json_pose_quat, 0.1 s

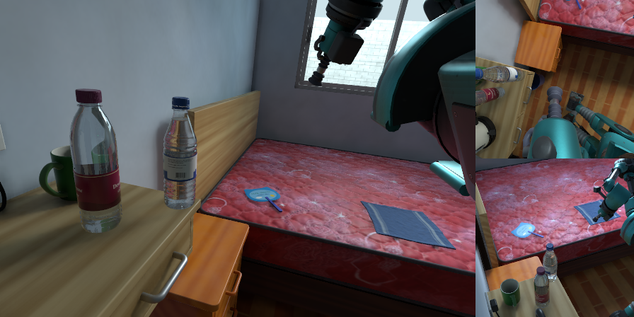R 226 -307 1065, 25 -42 -87, -89 -46 -4, 40. Camera 238 150 1074, 22 -92 -33, -96 -26 9
{"arm": {"position": [0.226, -0.307, 1.065], "rotation": [0.117, 0.823, -0.508, 0.226], "gripper": 0.040}}

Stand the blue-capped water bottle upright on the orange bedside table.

{"arm": {"position": [0.235, -0.315, 1.065], "rotation": [0.070, 0.813, -0.536, 0.218]}}
